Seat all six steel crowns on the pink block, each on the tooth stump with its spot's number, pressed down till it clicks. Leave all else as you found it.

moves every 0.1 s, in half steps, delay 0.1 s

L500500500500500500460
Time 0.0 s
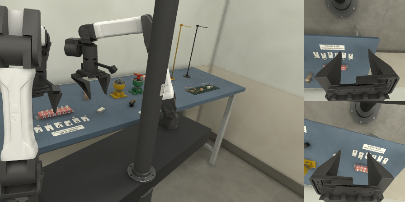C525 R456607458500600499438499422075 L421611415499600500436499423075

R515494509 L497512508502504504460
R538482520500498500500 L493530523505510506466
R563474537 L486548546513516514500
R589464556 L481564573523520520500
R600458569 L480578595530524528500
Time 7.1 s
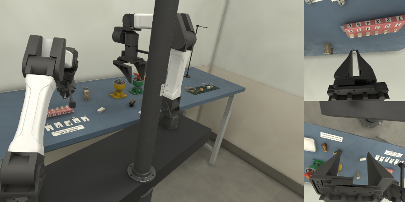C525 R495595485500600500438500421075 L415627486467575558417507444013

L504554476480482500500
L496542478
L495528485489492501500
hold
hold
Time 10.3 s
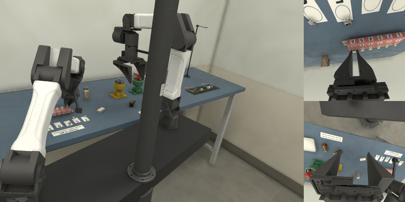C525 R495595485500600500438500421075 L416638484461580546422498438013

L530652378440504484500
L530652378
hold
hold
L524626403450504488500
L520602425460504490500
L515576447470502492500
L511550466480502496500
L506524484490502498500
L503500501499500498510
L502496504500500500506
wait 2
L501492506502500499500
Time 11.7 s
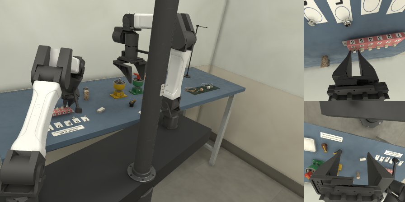C525 R495595485500600500438500421075 L416637484461580546422498438019

L501468511506500499500
L501440513512500501500
L508426507515494500500
L517416494514484498506
L533424476514470491500
L551448457509456487500
L564488438501446484500
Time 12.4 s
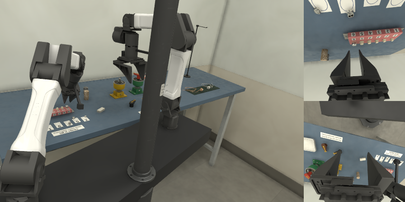C525 R495595485500600500438500421075 L417630484460578548426502433025

L566528423492442484500
L554568416483446488500
L535588418479454492500
L515578436481464498500
L501564455
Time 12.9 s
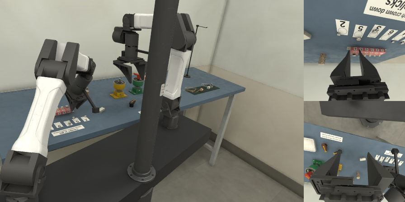C525 R495595485500600500438500421075 L428636473456584533445504416025

L497552469
hold
hold
hold
hold
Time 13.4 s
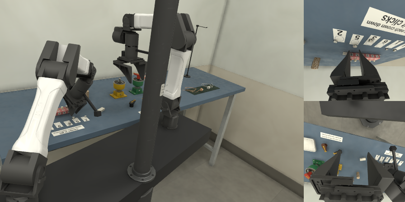C525 R495595485500600500438500421075 L428640471454584528452503412025

L504536489491500500500
L507542492492502497500
L507546492491502495500
L507546492491502495500
L508540494
L506534495494502496500
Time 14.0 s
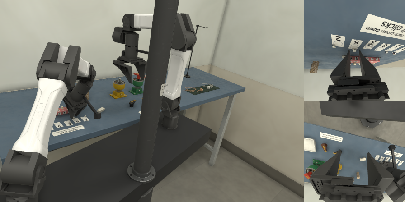C525 R495595485500600500438500421075 L428643470455585526452501412025

hold
hold
hold
L505528497495502498484
hold
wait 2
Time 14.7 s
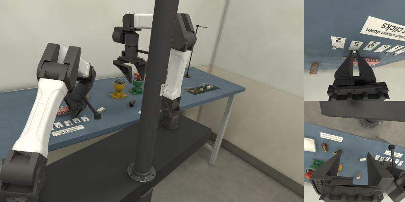C525 R495595485500600500438500421075 L428644470455586526452501412012

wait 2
L499482512505504497500
L489444529513506499500
L469438547514516498500
L448438564514528498500
L421430576515538500500
L405436575514544502500
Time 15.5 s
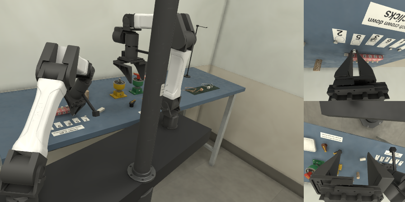C525 R495595485500600500438500421075 L425639474458585531447504415012

L411466556506544504500
L433506535497540503500
L465538516490532502500
L490556502487524500500
hold
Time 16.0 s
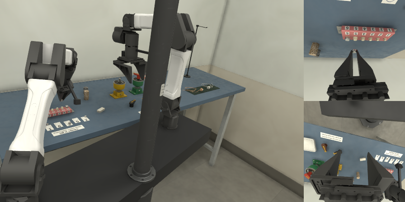C525 R495595485500600500438500421075 L410631483462582543433507426012

hold
hold
hold
L510490502500504496500
L515470500501504493500
L514466498
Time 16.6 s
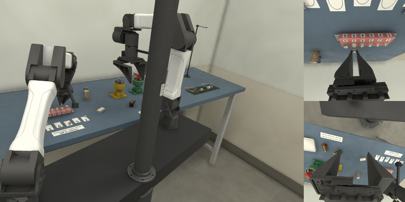C525 R495595485500600500438500421075 L410634482464584542429505429012

hold
hold
L507466506
hold
hold
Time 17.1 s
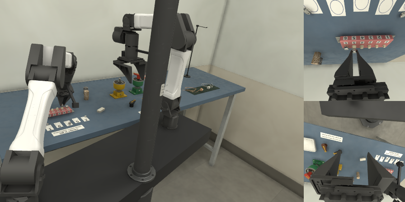C525 R495595485500600500438500421075 L412634480467585540429505430012

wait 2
L500480509508492498500
L496494506506484499500
L495510503504484498500
L496524500500486500500
L497530497496490500500
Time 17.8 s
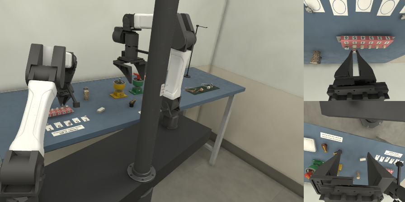C525 R495595485500600500438500421075 L412634481466585539432506427012

L497536495
L498544492
L500546491491496500500
L498542492
hold
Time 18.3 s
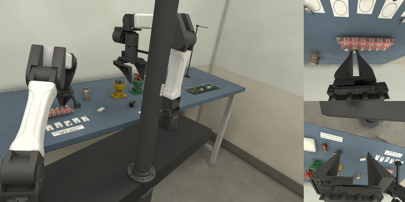C525 R495595485500600500438500421075 L412636480465586538433506426012

L499534494
hold
hold
L506554471483500497500
L512582446471500494500
L521608422460502490500
